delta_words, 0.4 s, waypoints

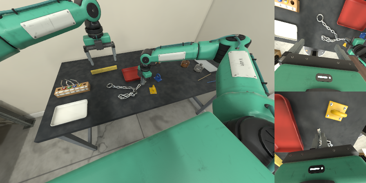R 42 493 491, -7 100 -2, 46 1 -89, 9. L -180 276 443, 0 100 0, 93 0 37, 110. Camera 551, 0 77 63, 100 0 0

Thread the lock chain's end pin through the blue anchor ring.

R right 68 down 12 away 53 tipaway 1 ccw 6 tipright 4 close 9 L right 0 tipaway 0
